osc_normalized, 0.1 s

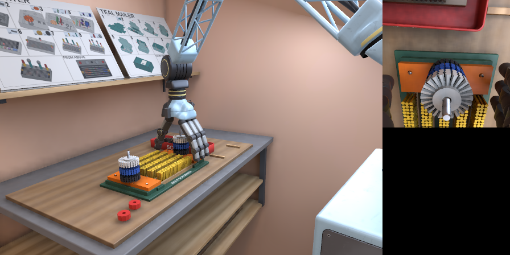R 751 -109 65, 0 0 -100, -99 -16 0, 152, tips 0 -95 175, 30 90 178, 0 90 178, -30 89 178. Camera 67 575 376, 66 -72 -24, -74 -67 -2

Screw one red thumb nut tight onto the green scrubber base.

[0.000, 0.001, 0.104, 0.000, 0.000, 0.000, -1.00, 0.000, 0.000, 0.000, 0.000, 0.000, 0.000, 0.000, 0.000, 0.000, 0.000, 0.000, 0.000]
